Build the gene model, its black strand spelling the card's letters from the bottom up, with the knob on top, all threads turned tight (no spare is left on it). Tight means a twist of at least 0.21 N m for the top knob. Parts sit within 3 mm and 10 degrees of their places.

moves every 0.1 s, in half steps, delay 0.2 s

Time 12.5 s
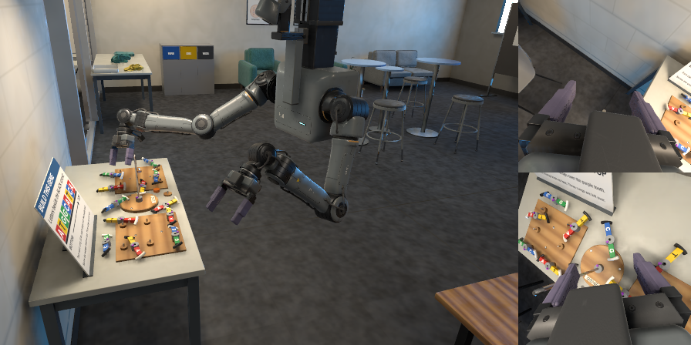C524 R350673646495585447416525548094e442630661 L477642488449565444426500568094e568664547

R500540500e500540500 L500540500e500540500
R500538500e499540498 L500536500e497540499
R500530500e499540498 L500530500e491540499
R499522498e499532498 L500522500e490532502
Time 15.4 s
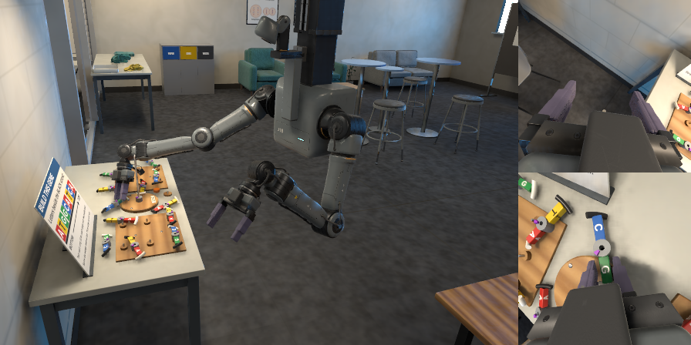C524 R350708634494584447416524548028e442643663 L477654488449565444426500568094e567677547

R500500500500500500472
hold
hold
hold
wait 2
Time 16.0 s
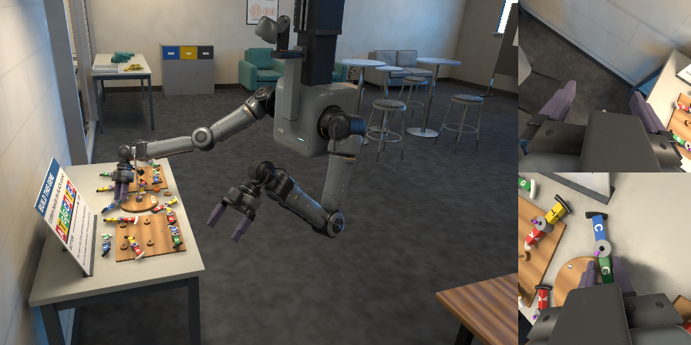C524 R350709634494584447416524548027e442643663 L477654488449565444426500568094e567677547

hold
hold
R500488500
R497472499502500499500
R495452498505502502500
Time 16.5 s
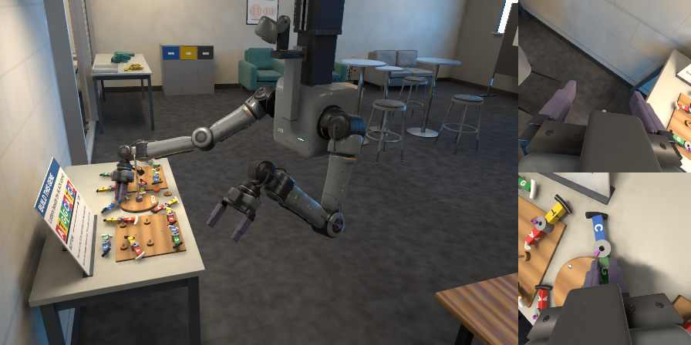C524 R350708634494584447416524548017e442643663 L477654488449565444426500568094e567677547

R491432495507502506500
R491424489512504508500 L500500500
R487422486515506509500
R484422483517506510500
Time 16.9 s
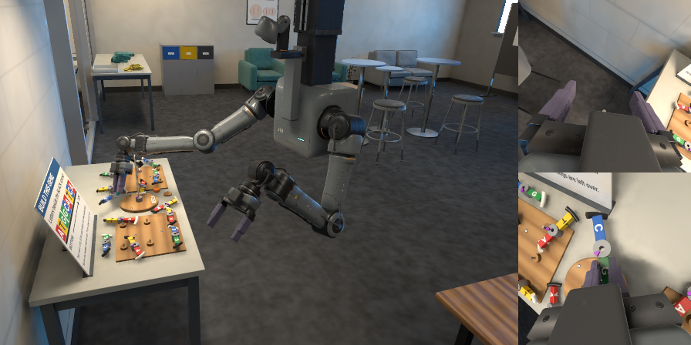C524 R348694633489587452416518551017e444645657 L477654488449565444426500567094e567677547

R484422478518508512500
R487424475519508514500
R491424473519508514500
R492424471520510516500
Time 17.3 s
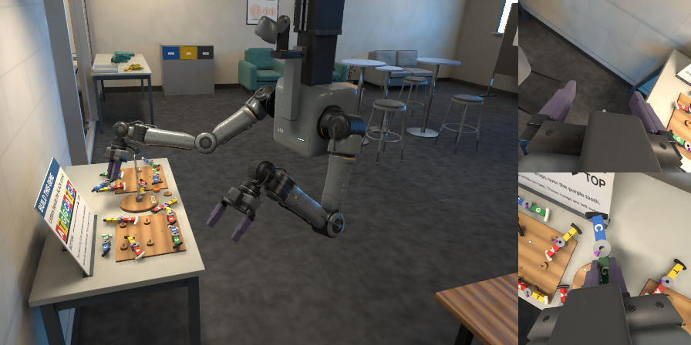C524 R345677628479592466418502557017e445644654 L477654488449565444426500568094e567677547

R498428466518510516500
R519448457513512514500
R537474454507512512500
R552510458498508505500
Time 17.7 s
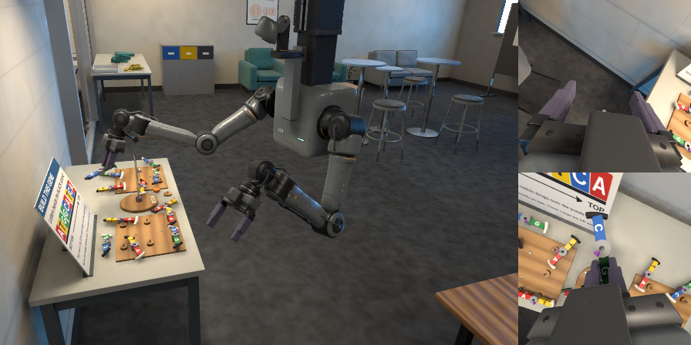C524 R345662622467592479423487562017e445644654 L477654488449565444426500567094e567677547

R558540469489504500500
R556558478486502497500
R553566482484502494500
R552566484483500492500
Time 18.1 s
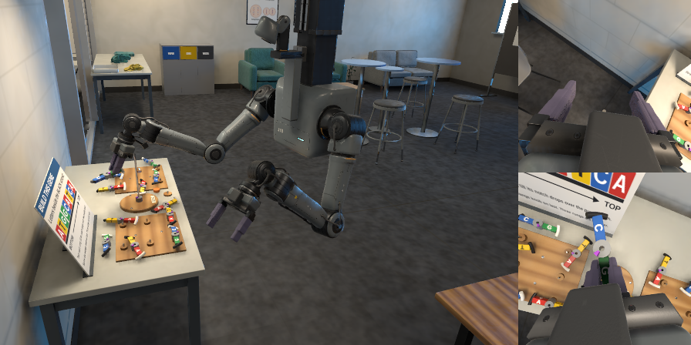C524 R358668613463590477427487568017e456656652 L477654488449565444426500568094e567677547

R549566488483500492500
R544564492483500492500
R538558492484500494500
R526542495487498495500
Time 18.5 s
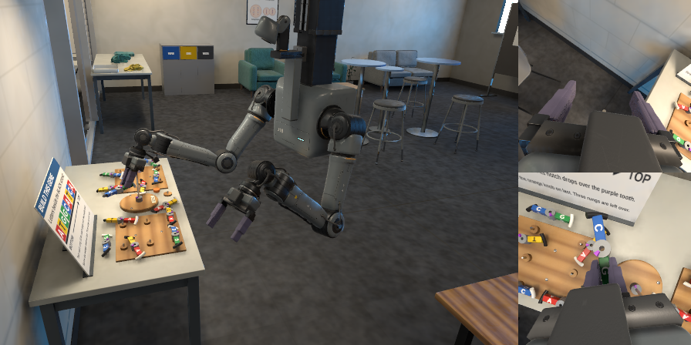C524 R369683610469588465427501569017e469665648 L477654488449565444426500568094e567677547

R514526498492498497500
R504512500
hold
hold
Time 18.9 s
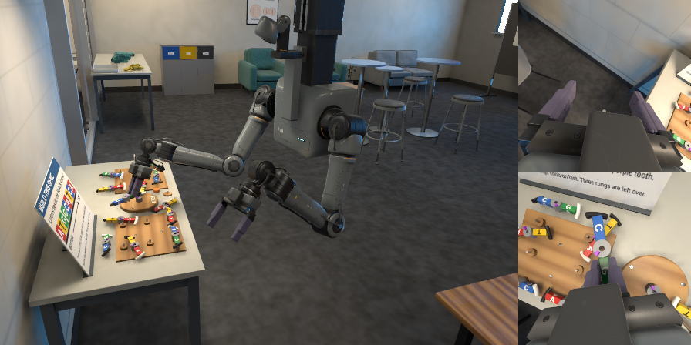C524 R373690610471587459427507568017e475666644 L477654488449565444426500568094e567677547

hold
R500498500 L500498500
R500488500e498488496 L500490500e498490501
R500472500e498470496 L500474500e500474500
R499460498e500460500 L499460498e500462500
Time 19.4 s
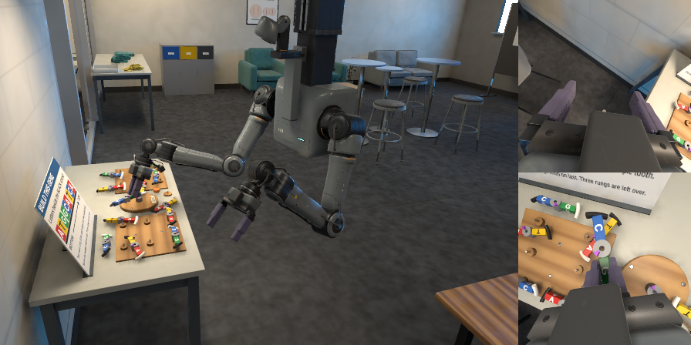C524 R373689610471587460427507568017e475666644 L477653488449565444426500568094e567677547

R500460500e501460502 L500458500e500458500
R501468502e500464500 L501468502e503464501
R500482500e502478499 L500482500e503478501
hold
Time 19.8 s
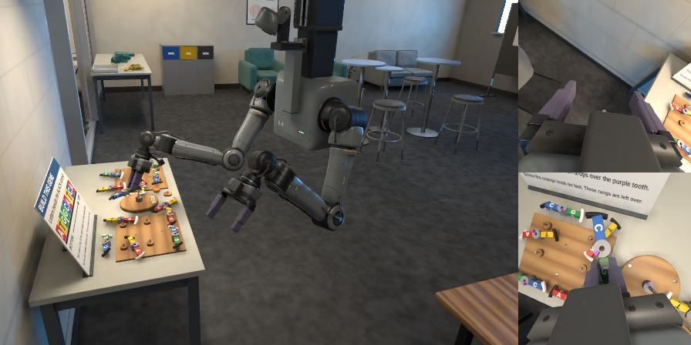C524 R373680610471587460427507568017e475657644 L477644488449565444426500568094e566668548

L500500500
hold
hold
R511506489501504502500
R523516477503508503500
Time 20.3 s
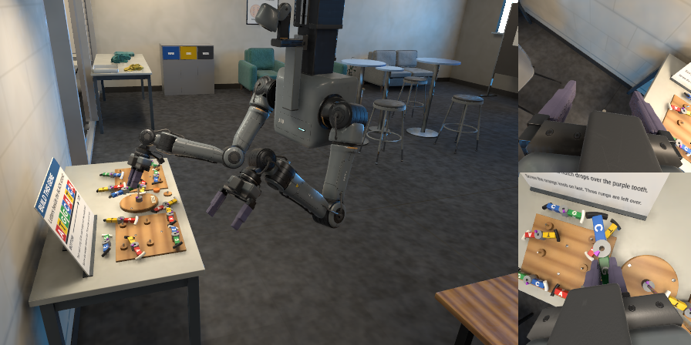C524 R373680610471587460427507568017e475656644 L477644488449565444426500568094e567667547

R543532458505512507500
R557544441507516510500
R568550430507518510500
R568552430507518510500
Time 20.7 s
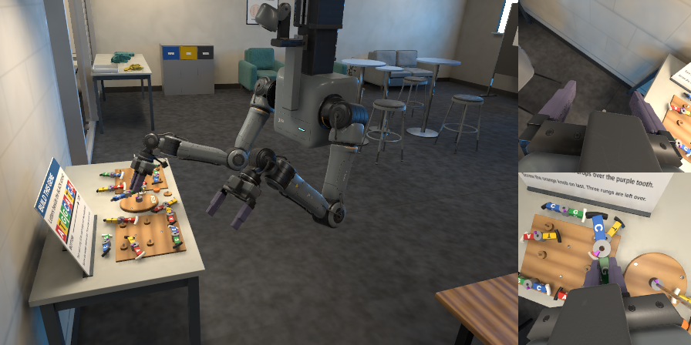C524 R379685603465587465432502573017e483662648 L477644488449565444426500568094e567667547

R560554437507516510500
R550556450506512508500
R529548470502506506500
R511536489501502502500
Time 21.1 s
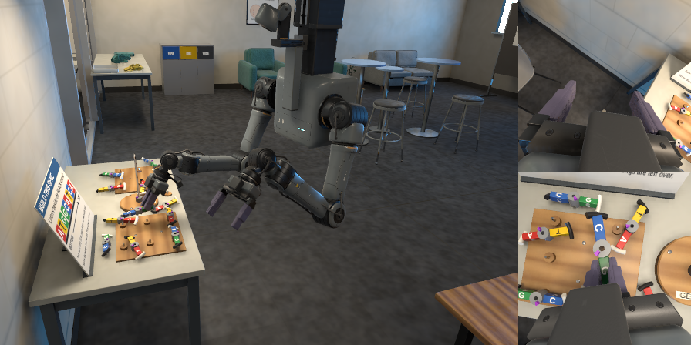C524 R393697589454585475442493581017e488666656 L477644488449565444426500567094e567667547

R502518499
R498504501
hold
hold
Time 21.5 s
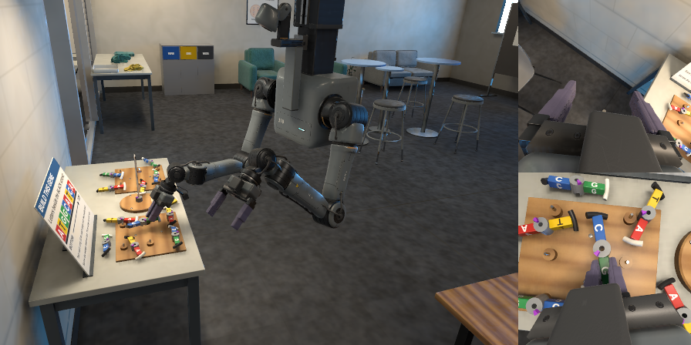C524 R396703586452585476444491582017e490667656 L477644488449565444426500568094e567667547

R500510500
R498522501
R501524502
R500518500
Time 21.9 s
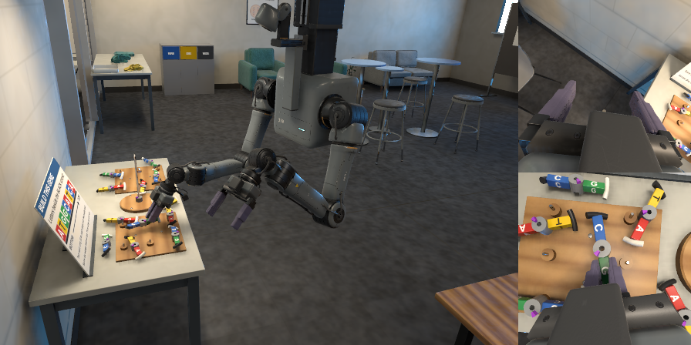C524 R396705586452585476444491582017e490667655 L477644488449565444426500568094e567667547

R500512500
R500506500
hold
hold
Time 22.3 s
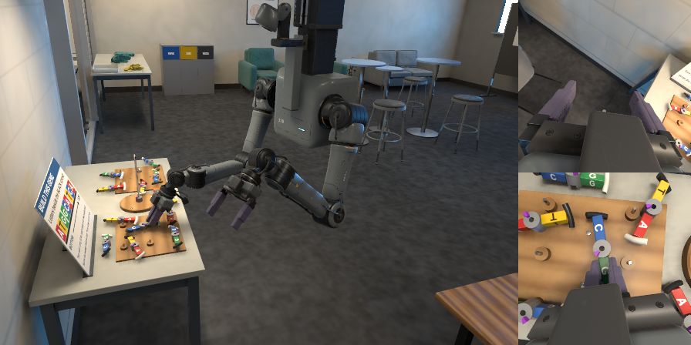C524 R396709586452585476444491582017e491667655 L477644488449565444426500568094e567667547

hold
R500500500500500500510
hold
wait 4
R503492503
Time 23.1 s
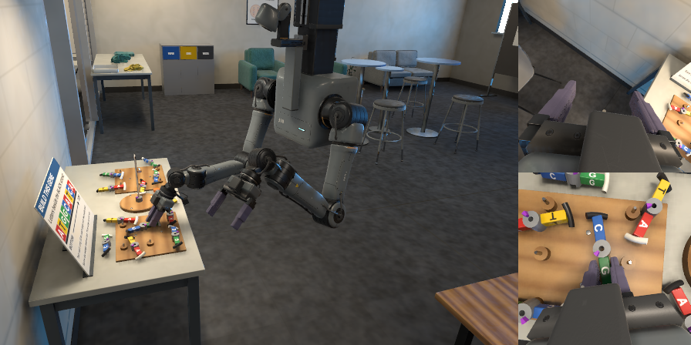C524 R396709586452585476444491582027e491667655 L477644488449565444426500568094e567667547

R511478506
R509462522503498501500
R499446544508492503500
R490448574510486502505
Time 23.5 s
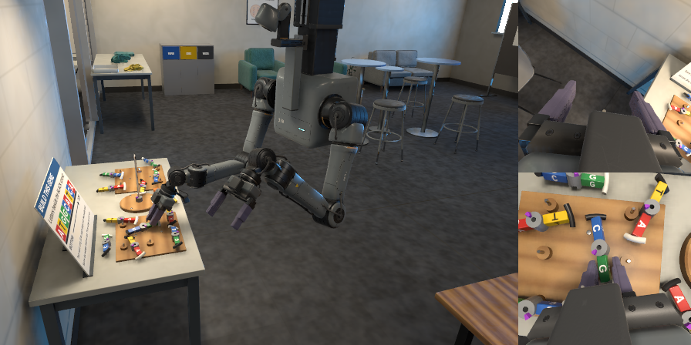C524 R398705587452585476444491582027e491668658 L477644488449565444426500568094e567667548

R493468601512482502500
R509486613514482503500
R531492613512484502500
R546494609509486501500
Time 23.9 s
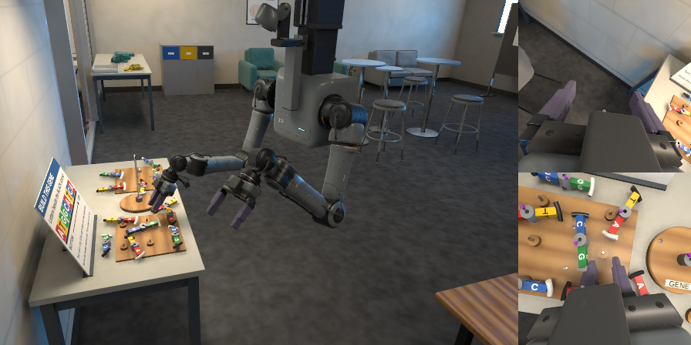C524 R396696605453585478435484574032e494671670 L477644488449565444426500568094e566667548

R556498606510488502500
R556506596507490501500
R548520582507490501500
R530530555504492500500
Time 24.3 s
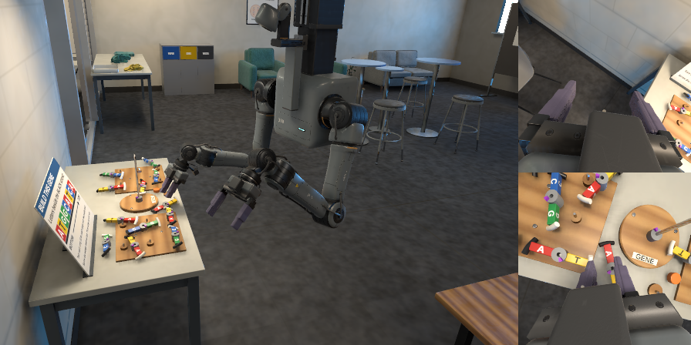C524 R407695630454586479428477566032e512674679 L477644488449565444426500568094e566667548

R507532521
R493522499
R493510499
hold
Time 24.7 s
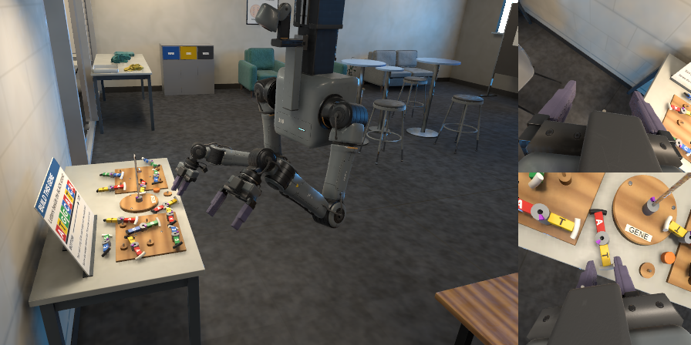C524 R412700639455587479425476562032e522673674 L477644488449565444426500568094e567667548

hold
hold
hold
R490516496503500503500e493502503
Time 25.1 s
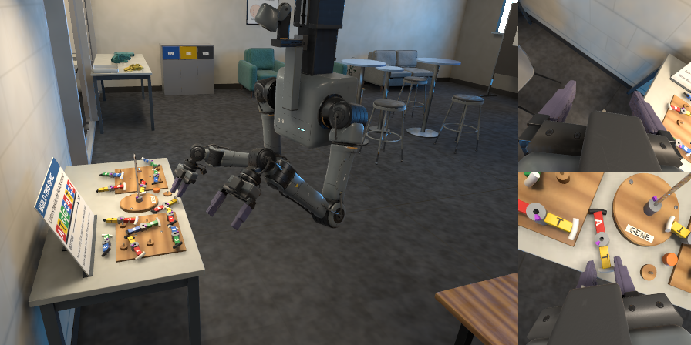C524 R411702639455587479425476562032e521673674 L477644488449565444426500568094e567667548

R482534493504500505500e488502503
R481538491
R483534492
R486526493
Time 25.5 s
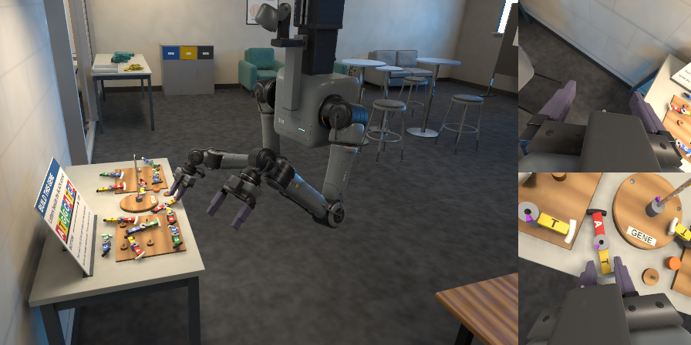C524 R408707638453586481426473561032e520673674 L477644488449565444426500567094e567667547

R491516495
R496508500
R498504501
hold
